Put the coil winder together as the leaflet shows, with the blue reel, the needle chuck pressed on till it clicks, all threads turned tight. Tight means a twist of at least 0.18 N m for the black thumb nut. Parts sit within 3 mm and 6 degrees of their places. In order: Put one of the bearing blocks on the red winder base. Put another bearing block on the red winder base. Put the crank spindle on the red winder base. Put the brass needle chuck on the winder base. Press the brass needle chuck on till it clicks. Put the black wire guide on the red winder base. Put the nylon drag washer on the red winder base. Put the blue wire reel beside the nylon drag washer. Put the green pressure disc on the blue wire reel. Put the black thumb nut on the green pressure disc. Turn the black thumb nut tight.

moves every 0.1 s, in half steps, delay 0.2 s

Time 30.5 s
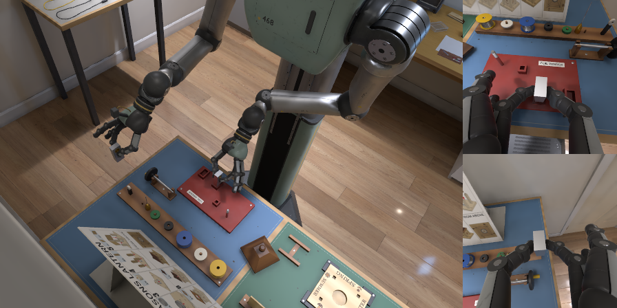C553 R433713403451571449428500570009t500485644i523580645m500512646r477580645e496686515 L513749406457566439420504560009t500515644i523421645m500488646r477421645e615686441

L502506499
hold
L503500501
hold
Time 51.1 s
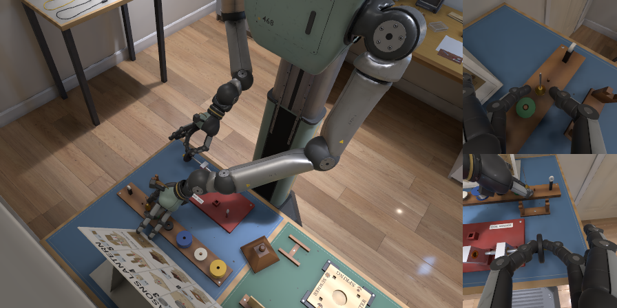C553 R486742428449567446425497567003t500489644i523578645m500510646r477586642e519674540 L457756378429571499504506600029t500524644i523397629m500478647r477397629e582685390

R526500481
R524500482
R522498486
R515498490
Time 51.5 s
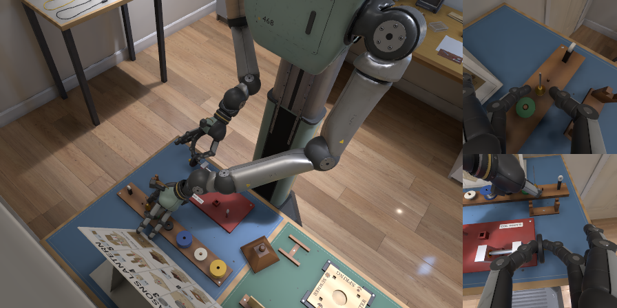C553 R493742423449567446425497567003t500489644i523578645m500510646r477586642e526677535 L457756378429571499505506600029t500524645i523397629m500478647r477397629e582685390

R509498495
hold
hold
hold
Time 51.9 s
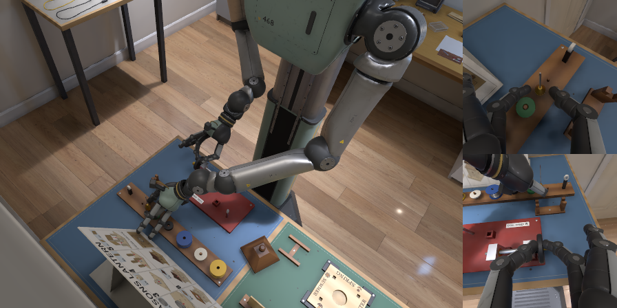C553 R495742421449567446425497567003t500489644i523578645m500510646r477586642e527677533 L457756378429571499505506600029t500524645i523397629m500478647r477397629e582685390

Lt500496500m500504500
Lt500495500m500506500
Lt500495500
Lt500495500m500506500
Lt500495500m500506500
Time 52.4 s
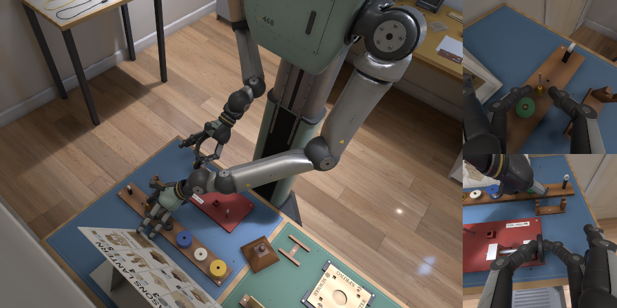C553 R495742421449567446425497567003t500489644i523578645m500510646r477586642e527677533 L457756378429571499505506600024t500522645i523397629m500480647r477397629e582685390

Lt500495500m500506500
Lt500497500m500501500
Lt500490496i500503503m500516493r500503503
Lt500483492i500506505m500527485r500506505
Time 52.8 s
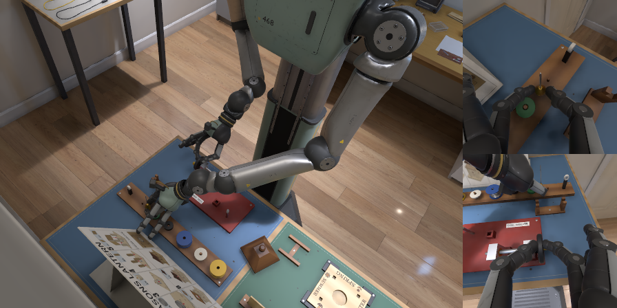C553 R495742421449567446425497567003t500489644i523578645m500510646r477586642e527677533 L457756378429571499505506600015t500518645i523397629m500485648r477397629e582685390

Lt500488494i500506505m500520490r500506505
Li500506505m500518491r500506505
L501494502t500489495i500506505m500518492r500506505
L503486501i500506505r500506505
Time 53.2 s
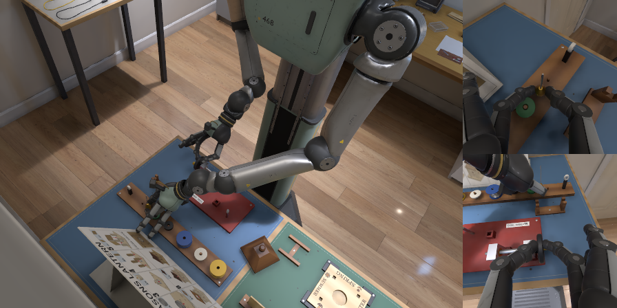C553 R495742421449567446425497567003t500489644i523578645m500510646r477586642e527677533 L457756378429571499505506600012t500516644i523402633m500487646r477402633e582685390

L503476501498502501500i500507505r500507505
L508462502492510502500
L519446506482522501500e530496468
L533438507469538501500i500503502r500503502e545490448
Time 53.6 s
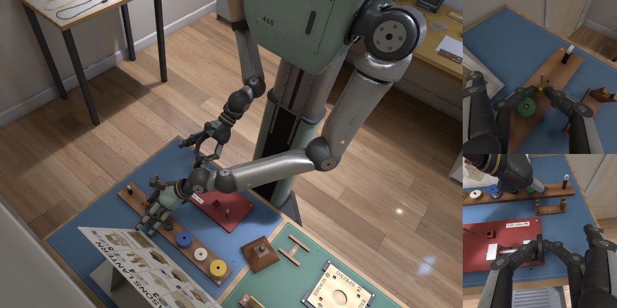C553 R495742421449567446425497567003t500489644i523578645m500510646r477586642e527677533 L457754378429571499505507600012t500517644i523408638m500487646r477408638e583685390

L548432508455556502500t500487495i500503502m500520491r500503502e552480433
L560442513444568501500t500484493m500524488e555472426
L565456515436578503500t500482492i500501500m500527486r500501500e555464422
L569476517433582507500t500479491m500531483e553460426
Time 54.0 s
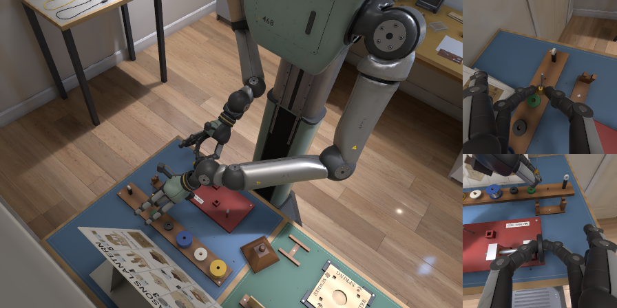C553 R495742421449567446425497567003t500489644i523578645m500510646r477586642e527677533 L465739380429570503537534587012t500517644i523413641m500487646r477413641e595681376

L566490516437582509500t500477489m500534480
L566498516435582510500t500475487i500503502m500537476r500503502
L568498515433582511500i500505503r500505503
L568498515434582513500
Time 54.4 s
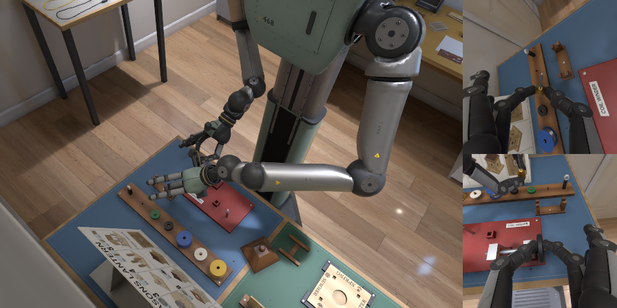C553 R495742421449567446425497567003t500489644i523578645m500510646r477586642e527677533 L480735383430570511571567524011t500516644i523414641m500487646r477414641e607672361

L566500516436582517500i500502501r500502501
L566500516437580518500
L569498517435582519500
L566498516436582521500
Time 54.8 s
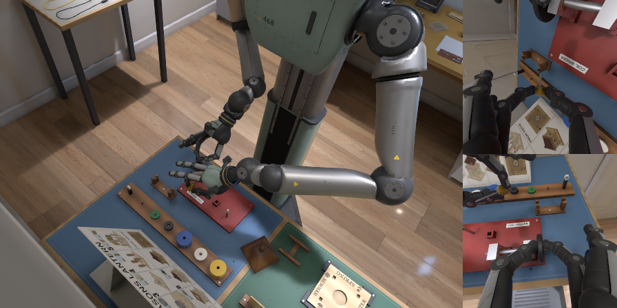C553 R495742421449567446425497567003t500489644i523578645m500510646r477586642e527677533 L492735387431570518559568457011t500515644i523418644m500487646r477418644e614666354

L566502516436582524500e533458473
L566508516437580526500
L567518518437582527500
L562532518442578527500
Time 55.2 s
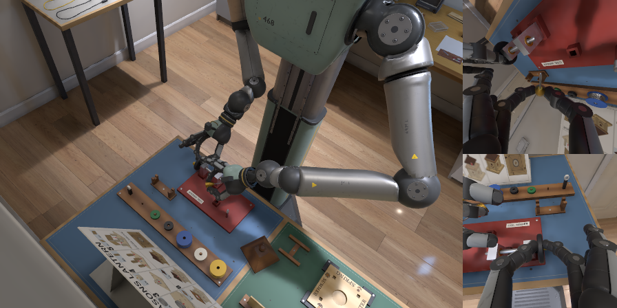C553 R495742421449567446425497567003t500489644i523578645m500510646r477586642e527677533 L509735391434570526498533406011t500515644i523418644m500487646r477418644e624655347

L553542519447570529500
L537542518458556523500
L521534518472538515500
L506520515484522509500
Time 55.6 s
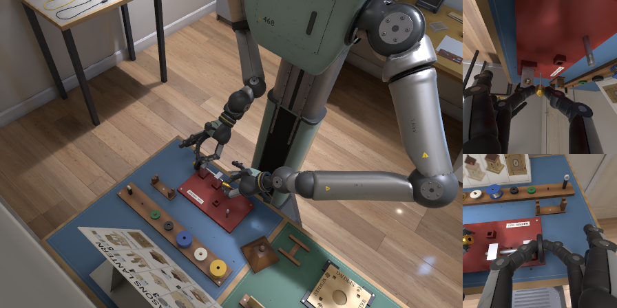C553 R496742421449567446425497567003t500489644i523578645m500510646r477586642e527677533 L521742394436569532449492414011t500515644i523418644m500487646r477418644e627653347

L498510513493510504500t500478489i500501500m500534479r500501500
Lt500484493i500502501m500527486r500502501
Lt500490496i500503501m500518492r500503501
Li500503501r500503501
